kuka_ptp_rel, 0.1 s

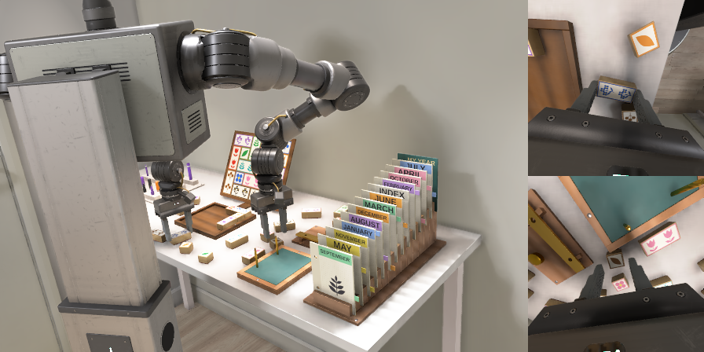R joints 71 39 -125 127 -58 -39 130, 282 -267 856, 0 0 -100, -66 75 0, 44. L joints 71 -1 -124 105 -61 -27 -117, 317 48 827, 0 0 -100, -76 66 0, 62. Torso joints 874. Base. Camera -890 -581 1452, 91 25 -33, 23 -97 -11

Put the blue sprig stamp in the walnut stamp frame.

L: PTP_REL {A1 0.31, A2 0.00, A3 0.17, A4 0.48, A5 -0.29, A6 0.11, A7 0.45}
L: GRIP(54.3)
